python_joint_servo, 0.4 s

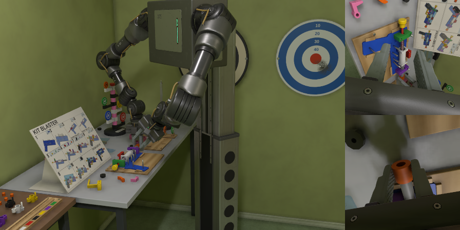R joints 32 56 -123 110 -4 -48 -112, 124 -359 34, 1 0 -100, -67 74 -1, 26. L joints 45 24 -123 118 21 -50 -45, 278 -24 179, 30 -64 -71, 30 -64 71, 37. Torso joints 932. Base. Camera 994 1445 716, -50 -83 -25, -85 52 -3
right.servo_j([0.551, 0.986, -2.139, 1.918, -0.076, -0.839, -1.950])
right.gripper.move(0.026)
left.servo_j([0.787, 0.412, -2.144, 2.068, 0.372, -0.881, -0.792])
left.gripper.move(0.037)
torso.move(0.932)
base.move(0.000, 0.000, 0.000)

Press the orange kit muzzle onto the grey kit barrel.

right.servo_j([0.544, 0.992, -2.144, 1.917, -0.059, -0.836, -1.965])
right.gripper.move(0.017)
left.servo_j([0.786, 0.411, -2.144, 2.068, 0.374, -0.883, -0.795])
base.move(0.000, 0.000, -0.001)
